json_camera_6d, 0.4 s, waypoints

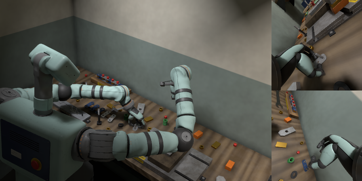R 179 27 1376, -4 84 55, 5 -55 84, 19, tips 14 17 91, 14 61 92, 5 37 62. L 4 188 1436, -4 84 54, -95 -21 24, 11, tips 15 -22 91, 15 -54 92, 5 -37 58. Base. Camera 942, 4 -84 -55
{"right": {"position": [0.179, 0.027, 1.376], "rotation": [-0.998, -0.062, 0.022, 0.053, -0.546, 0.836], "gripper": 0.019, "thumb": [0.014, 0.017, 0.091], "index": [0.014, 0.061, 0.092], "middle": [0.005, 0.037, 0.062]}, "left": {"position": [0.004, 0.188, 1.436], "rotation": [-0.319, 0.503, -0.804, -0.947, -0.209, 0.245], "gripper": 0.011, "thumb": [0.015, -0.022, 0.091], "index": [0.015, -0.054, 0.092], "middle": [0.005, -0.037, 0.058]}, "base": [0.000, 0.000, 0.000]}

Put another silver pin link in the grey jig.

{"right": {"position": [0.180, 0.027, 1.377], "rotation": [-0.997, -0.070, 0.023, 0.058, -0.551, 0.832], "gripper": 0.019, "thumb": [0.014, 0.017, 0.091], "index": [0.014, 0.062, 0.092], "middle": [0.005, 0.037, 0.061]}, "left": {"position": [0.000, 0.162, 1.422], "rotation": [-0.311, 0.513, -0.800, -0.949, -0.211, 0.234], "gripper": 0.000, "thumb": [0.015, -0.026, 0.089], "index": [0.016, -0.049, 0.091], "middle": [0.005, -0.037, 0.055]}, "base": [-0.001, 0.000, 0.000]}
